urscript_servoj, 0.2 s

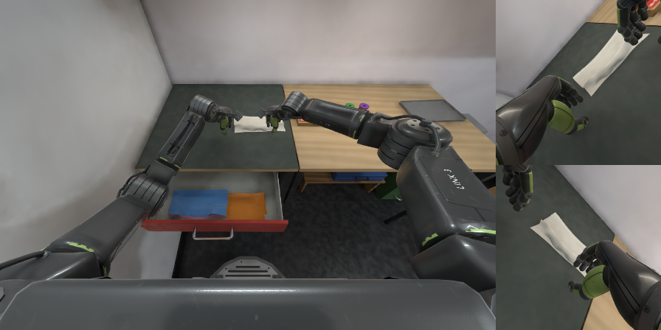R joints 78 24 -93 68 -125 46 -135, 660 -102 899, 5 1 -100, 97 24 5, 29, tips 15 25 124, 21 69 125, 4 69 125, -13 70 121, -28 71 109. L joints 47 9 -32 70 21 -68 14, 655 90 899, 7 -2 -100, -97 25 -7, 30, tips 15 -25 124, 21 -69 125, 4 -70 125, -12 -70 122, -27 -72 109. Torso joints 457. Base. Head 0 54. Camera 99 -1 1415, 58 0 -82, 0 -100 0
servoj([1.3649, 0.4211, -1.6293, 1.1842, -2.1733, 0.8034, -2.3646]) # right
rq_move(178) # right
set_thumb([0.015, 0.025, 0.124]) # right
set_index([0.021, 0.069, 0.125]) # right
set_middle([0.004, 0.069, 0.125]) # right
set_ring([-0.013, 0.070, 0.121]) # right
set_little([-0.028, 0.071, 0.109]) # right
servoj([0.8271, 0.1534, -0.5578, 1.2246, 0.3597, -1.1787, 0.2374]) # left
rq_move(177) # left
set_thumb([0.015, -0.025, 0.124]) # left
set_index([0.021, -0.069, 0.125]) # left
set_middle([0.004, -0.070, 0.125]) # left
set_ring([-0.012, -0.070, 0.122]) # left
set_little([-0.027, -0.072, 0.109]) # left
set_torso([0.457])
set_base([0.000, 0.000, 0.0000])
set_head([0.0006, 0.9488])

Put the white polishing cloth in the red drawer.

servoj([1.3662, 0.4241, -1.6296, 1.1912, -2.1766, 0.8057, -2.3598]) # right
set_middle([0.004, 0.068, 0.125]) # right
set_little([-0.028, 0.072, 0.109]) # right
servoj([0.8245, 0.1554, -0.5576, 1.2321, 0.3590, -1.1822, 0.2392]) # left
rq_move(176) # left
set_index([0.021, -0.068, 0.125]) # left
set_ring([-0.012, -0.069, 0.122]) # left
set_little([-0.028, -0.072, 0.109]) # left
set_base([0.042, -0.016, -0.0026])
